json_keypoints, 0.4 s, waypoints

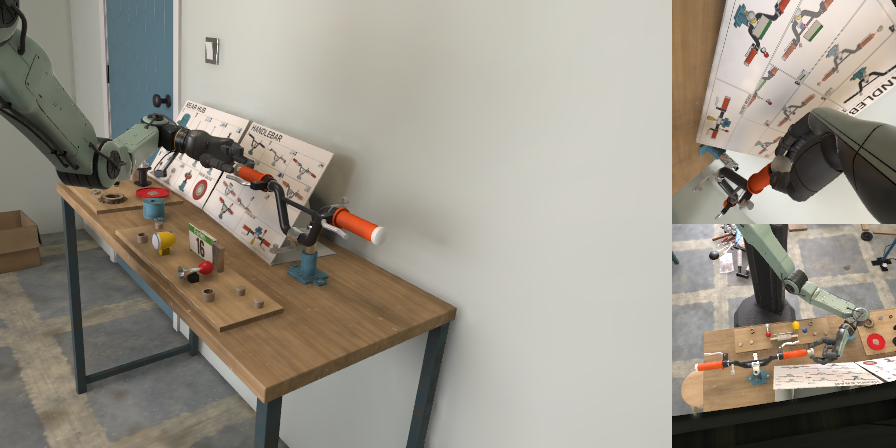R 411 507 189, 54 -84 -6, 83 54 -17, 24, tips 20 33 148, 30 75 150, 8 77 149, -13 52 67. Base. Camera 457 -721 498, 16 93 -33, 99 -13 11
{"arm": {"points": [346.4, 608.5, 196.7, 392.3, 495.5, 193.1, 429.0, 519.3, 185.8], "thumb": [20.1, 32.5, 148.3], "index": [30.4, 75.5, 149.8], "middle": [8.3, 76.5, 149.3], "ring": [-13.4, 51.6, 67.4]}, "base": [0.0, 0.0, 0.000]}

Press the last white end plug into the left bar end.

{"arm": {"points": [345.1, 608.7, 205.5, 398.1, 500.6, 195.2, 421.9, 516.6, 190.3], "thumb": [23.6, 64.5, 137.3], "index": [27.8, 58.4, 143.9], "middle": [7.3, 61.1, 142.8], "ring": [-13.3, 50.7, 67.9]}}
